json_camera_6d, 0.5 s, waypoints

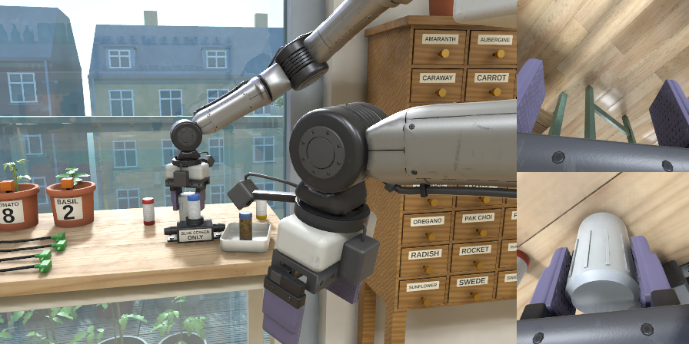R -172 82 1049, 1 98 20, 97 4 -23, 48. L 58 137 438, -10 93 35, 69 -19 70, 94. Base. Camera 331, -1 -98 -19
{"right": {"position": [-0.172, 0.082, 1.049], "rotation": [0.235, -0.195, 0.952, 0.972, 0.036, -0.232], "gripper": 0.048}, "left": {"position": [0.058, 0.137, 0.438], "rotation": [-0.718, -0.315, 0.621, 0.688, -0.190, 0.700], "gripper": 0.094}, "base": [0.000, 0.000, 0.000]}

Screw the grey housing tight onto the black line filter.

{"right": {"position": [-0.170, -0.007, 1.021], "rotation": [-0.541, -0.161, 0.825, 0.841, -0.115, 0.529], "gripper": 0.038}, "left": {"position": [0.057, 0.137, 0.438], "rotation": [-0.718, -0.316, 0.620, 0.689, -0.193, 0.699], "gripper": 0.094}, "base": [0.000, 0.000, 0.000]}
